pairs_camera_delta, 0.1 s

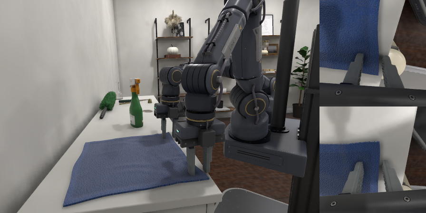R 36 108 695, -2 98 21, 97 -4 26, 30. L 99 156 457, 3 97 22, 97 -8 24, 30. Camera 1072, -4 -98 -22

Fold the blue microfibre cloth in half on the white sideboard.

R: position x=+0 y=+4 z=+1 rotation rx=+0.1 ry=+0.0 rz=-0.2 grip=+1 | L: position x=+0 y=+2 z=+1 rotation rx=+0.0 ry=+0.0 rz=+0.0
